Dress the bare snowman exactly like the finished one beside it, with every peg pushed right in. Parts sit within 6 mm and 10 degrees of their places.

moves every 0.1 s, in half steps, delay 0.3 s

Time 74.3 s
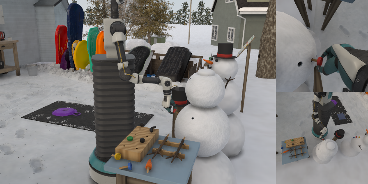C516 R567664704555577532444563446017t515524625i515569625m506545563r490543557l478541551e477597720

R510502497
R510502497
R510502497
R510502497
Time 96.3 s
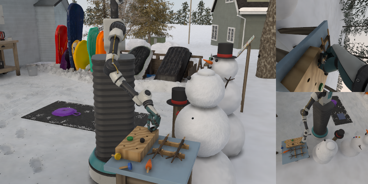C516 R520660615466574441592512462002t516536623i515564625m507544572r490540563l479539557e454577684

R496458500m500500497r500500497l500500498
R498430500m500500497r500500497l500500498
R500416502500502500500
R499424510496504496500m500500497r500501498l500501498
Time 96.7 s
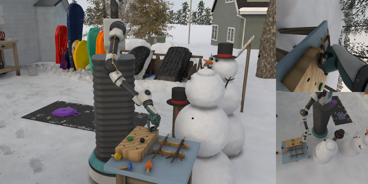C516 R519657615466574442592512462002t516536623i515564625m507544569r490540560l479540554e452575682

R500444520487506487500
R497464534480510478500m500500497r500501498l500501498
R496472549477512470500
R491476561475510468500
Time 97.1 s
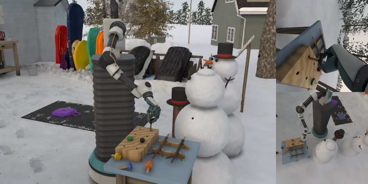C516 R519643617468572439591505459002t515536623i515563625m507544565r491541558l479541552e448561672

R488476567475510466500m500501499r499501499
R484476574475510466500
R483476578477510466500
R483476580477508466500
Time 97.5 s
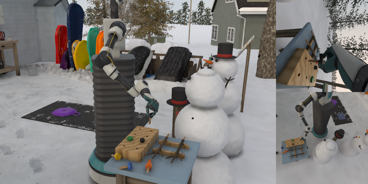C516 R518639626478568431587482454001t515537623i515562624m507545563r490541556l478541551e441565676

R486476575477508468500
R490478567479508472500
R494480553484506477500
R497484538488504483500
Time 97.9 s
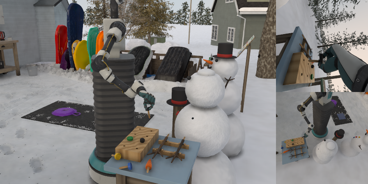C516 R515634640488561422577456454002t515537623i515562624m507545563r490542556l478541551e433574687

Rt502511497i502489497r500502500
Rt501506498i501494498
Rt501504499i501495499r500501500
R502498502
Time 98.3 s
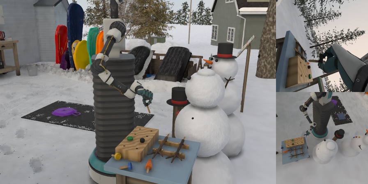C516 R514631648493555417569443456002t516536623i516562625m507545563r490543556l478541551e431579694

Rm500500501
B500500507
B500500522
B500499539
B500499552
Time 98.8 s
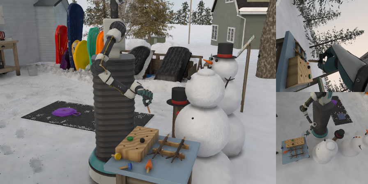C516 R515631648493555417570443456003t516536624i516562625m507545563r490543556l478541551e431579694

B500499562
B500499569
B500499570
B499499567
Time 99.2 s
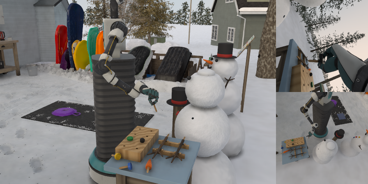C516 R531632656503555417574443465003t516536624i516562625m507545564r490543556l478541551e445579691

B499499560
B500499548
B500499533
B500500517
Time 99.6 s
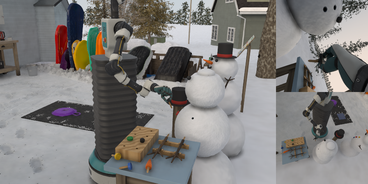C516 R556631673520555419580443481003t516536624i516562625m507545564r490543556l478541551e464579691

hold
hold
Rt502506499l500500501
hold
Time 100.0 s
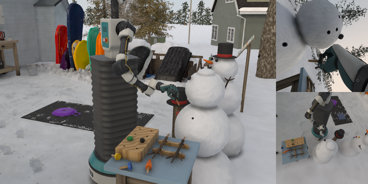C516 R565632682526555421581443487003t516536624i516562625m507545564r490543556l478541551e470579691

hold
hold
hold
R493490517497502490500
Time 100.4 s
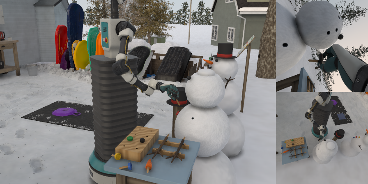C516 R565631682526555421581443487003t517536624i516563625m507545564r490543556l478542552e470579691

R485482533496504480500
R480476548496506472500
R479472556493506466500
R483470560493506462500
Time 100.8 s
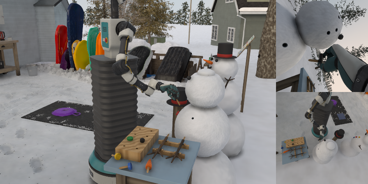C516 R564630684529553420578438487003t517536624i516563625m507545564r490543556l478542552e468581694

R489468559493506462500t500507497i500492498
R497468554493508462500t500509497i501491498
R504470550493508462500t500507498i501492498m500500499l500500499
R512470545493506462500t500506498i501493498
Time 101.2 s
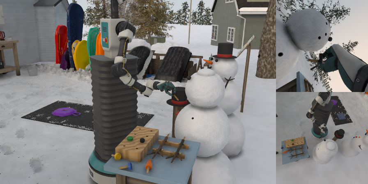C516 R561624695536542417560421487002t517536624i516563625m507545564r490543556l478542552e465588704

R520472540491506463500l501500500
R523476530491506465500m500500501
R526480522493504468500
R523486512494504474500
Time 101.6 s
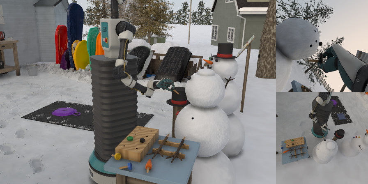C516 R562619703541529414541410489002t516536624i515562625m507545563r490543556l478542551e470594714

R519490508496502478500
R510494505497502488500
hold
hold
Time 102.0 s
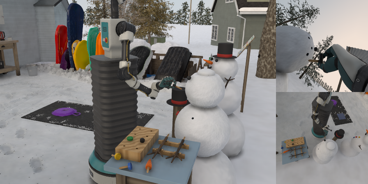C516 R567615706543515411520402493002t516536624i515562625m507545564r490543556l478542551e478597719

R498498502500500500500
hold
R500498502
R504498502497500494500
R508498499495500484500
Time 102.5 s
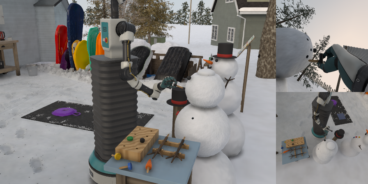C516 R567615706543514411518402493002t516536624i515562625m507545564r490543556l478542551e479597720

R512500499492500475500
R514500499491500471500
R514500499491500471500
R512500499494500480500
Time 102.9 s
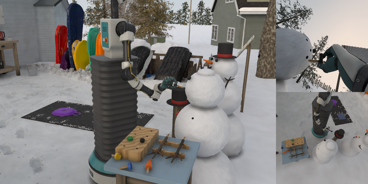C516 R568615706544508410509400496002t516536624i515562625m507545564r490543556l478542551e483597721

R512498499
R512498499
R512498497
R512498497
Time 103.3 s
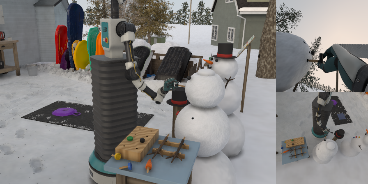C516 R571615705544497410495400500002t516536624i515562625m507545564r490543556l478542551e490598725

R512498497
R512498497
R512498497
R512498497
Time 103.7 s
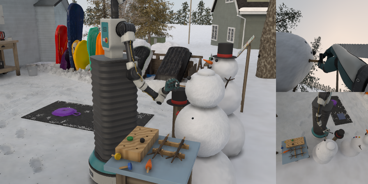C516 R574616704544498410495400500002t516536624i515562625m507545564r490543556l478542551e492598725

R512498497
R510498497
R512496499
R512496499
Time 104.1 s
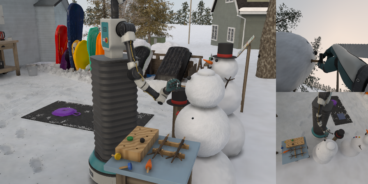C516 R576616703544498410495400500002t516536624i515562625m507545564r490543556l478542551e494597725

R512498497
R510500497
R510498497
R512498497
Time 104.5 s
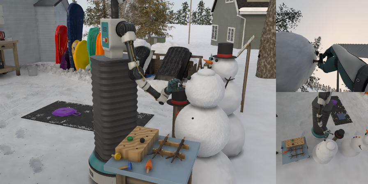C516 R578616702544498410495400500002t516536624i515562625m507545564r490543556l478542551e496597726

R512498497
R512498497
R512498499
R512498497
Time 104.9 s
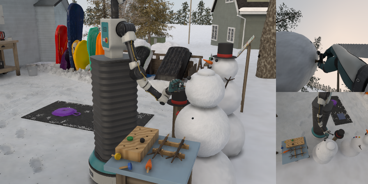C516 R580616701544498410495400500002t516536624i515562625m507545564r490543556l478542551e499597726

R512498499
R510498497
R512498497i501492498
R500498502t502508498i501490497m500500499
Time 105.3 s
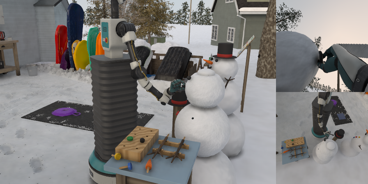C516 R583616701544498410495400500002t515536624i515562625m507545564r490543556l478542551e501596727

R498496500t504509498i502488497
hold
Rt503509497
hold
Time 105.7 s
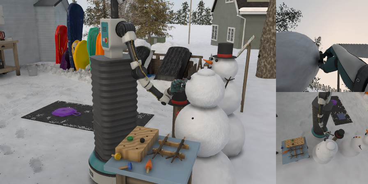C516 R583616701544498410495400500002t514537624i515562625m507545563r490543556l478542551e501596727

hold
Rt503510497
R500496498496500500500t503513496i502487496
R498498496492500503500t503514495i502485495
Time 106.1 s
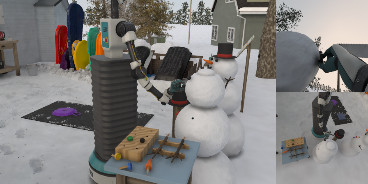C516 R583616701544498410495400500002t515536624i516562625m507545563r490543556l478542551e501596727

Rt503515495
Ri502484494
hold
hold
R502496502
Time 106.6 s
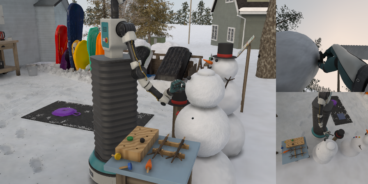C516 R582616701544496410497400503001t516537624i515561625m507545563r490543556l478542551e501596727

R505496506
hold
hold
hold
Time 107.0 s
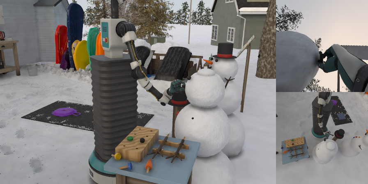C516 R583616701544496410497400503001t515537624i515561625m507545563r490543556l478542551e501596727

R500496502t504516495
R500498500
R500500500
R500502500t504512496i502488496
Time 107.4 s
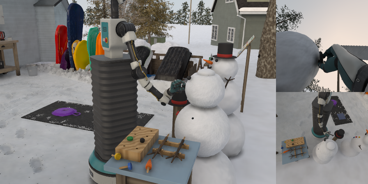C516 R583616701544496410497400503001t514536624i515561625m507545563r490543556l478542551e501596727

R500502500t501504499i501496499
Rt500498500i500501500
R500500502t500495500i500502499
Rt500493500i500503499
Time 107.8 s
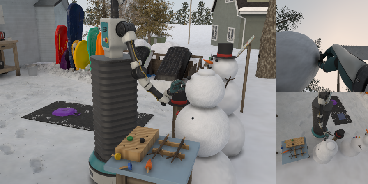C516 R583617701544495410496400503001t515538624i515562625m507545563r490543556l478542551e502596727

Rt500484501i500509500m500499505r500498503l500499501
Rt501483501i500510501m500498507r500499503l500498505
Rt501488500i500504500m499498507r500498507l500499504
Rt500498500i500499500m499500506r500499505l500499503
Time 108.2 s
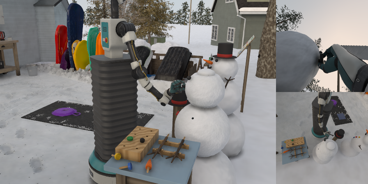C516 R583617701544496410497400503010t515531624i515568625m507545564r490542557l478541551e502596728

Rm499500505r500500504l500500502
R494496505m500500502r500500502
R478498522m500500502r500500502l501500502
R461498541t500501500
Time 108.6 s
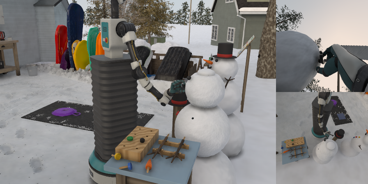C516 R583617701544496410497400503022t515520624i515572625m506543572r490541563l478540556e502596728

R450498554r500500501l500500502
R454496548l500500502
R471496533
R489496513
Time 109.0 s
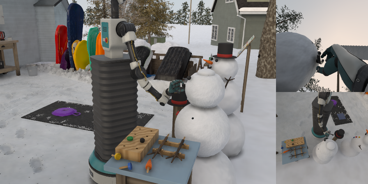C516 R578617706544496410497400503020t515522624i515572625m506543574r490541565l479539558e496598729

hold
hold
hold
R507496491495500506500
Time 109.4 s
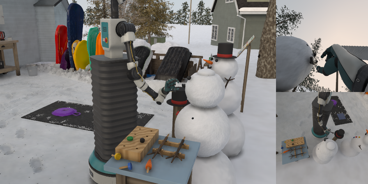C516 R573617711544496410497400503020t515522624i515572625m506543574r490541565l478539560e493599730

R516494481489502517500
R524492470486502525500
R527492466486502527500
R525492468486502525500
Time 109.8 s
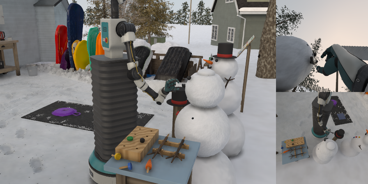C516 R574617710544495410499400505020t515522624i515572625m506543574r490541565l478539560e493598728

R522492472488502523500
R516494481489502517500
R513494487493500513500
hold
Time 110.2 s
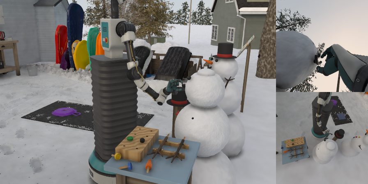C516 R579616702543495410518403515020t515522624i515572625m506543574r490541565l478539560e493596721

hold
R500496502
Rt500505500i500495500
hold
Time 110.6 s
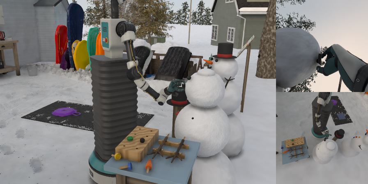C516 R581616700544494410524405518020t515522624i515572625m506543574r490541565l478539560e493596719

R500498502i500495500
Rt500504500i500495500
Rt500504500i500495500
Rt500504500i500495500
Rt500504500i500495500
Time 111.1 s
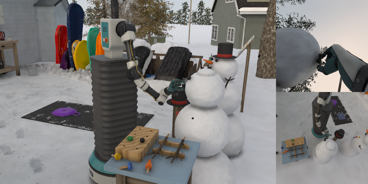C516 R581616700544494410524404518013t515527624i515567626m506543574r490541565l478539560e493596719

Rt499504500i500495500
Rt500502499i500497499
Rt501508498i502491497m500500498r500500499l501500498
Rt502515495i503485494m500500497r500500497
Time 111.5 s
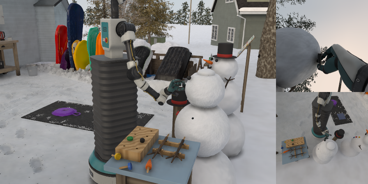C516 R581616700544494410524404518006t515531625i515562626m506543574r490541565l478539560e493596719

Rt502517494i503484494m500500497l501500497
Rt501517494i502483494m500500497r500500497
Rm500500497r500500497l500500498
Rm500500497l500500498
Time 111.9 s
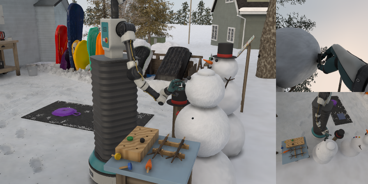C516 R581616700544494410524404518004t515532624i516560625m506543572r490541564l479539558e493596719

Rt501516495m500500497r500500497l500500498
hold
Rm500500497r500501497l500501498
R500496502504502500500
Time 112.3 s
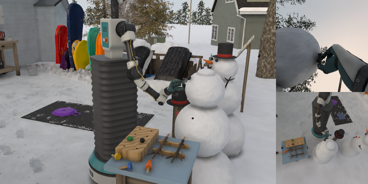C516 R581616700544494410524404518004t515532624i516560625m506544568r490540559l479540554e493596719

R500494502512502495500m500500497r500501498l500501498
R500494502519500492500
R500492504523500490500
R500492502525500490500m500501498r499501499l500501499
R500492504525502490500
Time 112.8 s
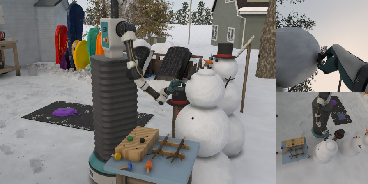C516 R581616700543498410522403513004t515532624i516560625m506544565r490541557l478541552e493596719

R502494502519502492500
R506496501
R510496499
R512498497
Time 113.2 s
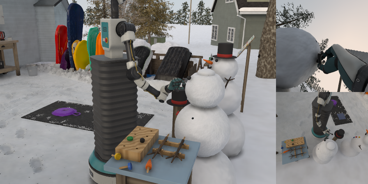C516 R581615700543510410515401497005t515532624i516560625m506545563r490542556l478542551e492596720

R514498497
R500498502
hold
Rt504517495r500501499
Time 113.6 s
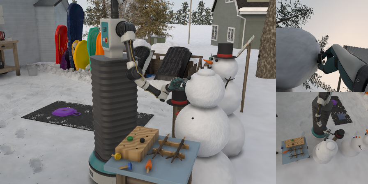C516 R582615700542511410514401494005t513532624i516560625m506545563r490542556l478542551e493596721

hold
R500496504
hold
R500496502502500500500
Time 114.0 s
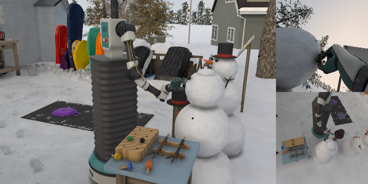C516 R582615700542511410514401494005t514532624i516560625m506545563r490543556l478542551e493596721

R500496500508500497500
R500496498512500495500
R500496498510500497500
hold
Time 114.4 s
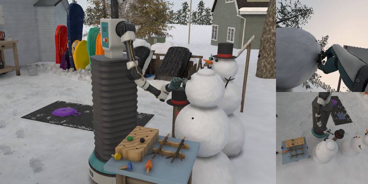C516 R582615700542512410514401493005t515532624i516560625m506545563r490543556l478542551e492596721

hold
R503498506
R503498510
R503496510
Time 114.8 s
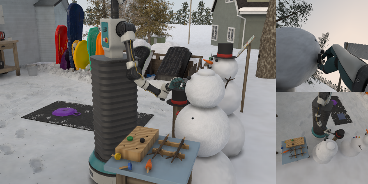C516 R582615699543516411512402488005t515532624i516560625m506545563r490543556l478542551e492596720

R503496508
hold
hold
R500496502
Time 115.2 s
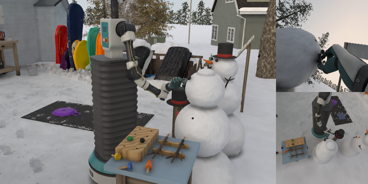C516 R582615700542516411512402488005t515532624i516560625m506545563r490543556l478542551e492596721

R500498498
R498500498
R500504500t503513496i502488496
Rt501504499i501496499
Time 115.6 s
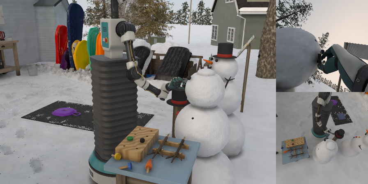C516 R582615700543516411512402488005t515532624i516560625m506545563r490543556l478542551e492596721

R500500502t499499500i500501500
Rt499496500i500502500
Rt499494500i499504499
Rt500490500i500510499m500499505r500498504l501498503
